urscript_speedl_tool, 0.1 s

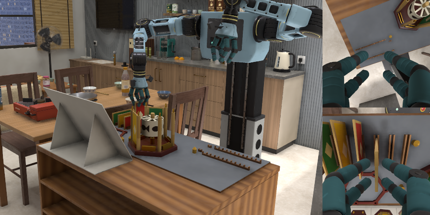R -104 442 1761, -1 100 0, 73 1 -69, 17, tips 19 -16 131, 19 17 131, -19 16 131, -19 -17 131. L 235 168 1387, -16 98 -8, -45 0 89, 24, tips 19 20 131, 19 -20 131, -19 -20 131, -19 20 131. Base. Camera 590, 0 25 97, 100 -2 0

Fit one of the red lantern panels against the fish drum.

speedl(in_tool([0.000, 0.000, 0.000, 0.00, 0.00, 0.00]), a=5) # right
rq_move(234) # right
set_thumb([0.000, 0.027, 0.000]) # right
set_index([0.000, -0.030, 0.000]) # right
set_middle([0.000, -0.023, 0.000]) # right
set_ring([0.000, 0.023, 0.000]) # right
speedl(in_tool([0.000, 0.000, 0.000, 0.00, 0.00, 0.00]), a=5) # left
rq_move(201) # left
set_thumb([0.000, 0.000, 0.000]) # left
set_index([0.000, 0.000, 0.000]) # left
set_middle([0.000, 0.000, 0.000]) # left
set_ring([0.000, 0.000, 0.000]) # left
set_base([0.000, 0.000, 0.00])
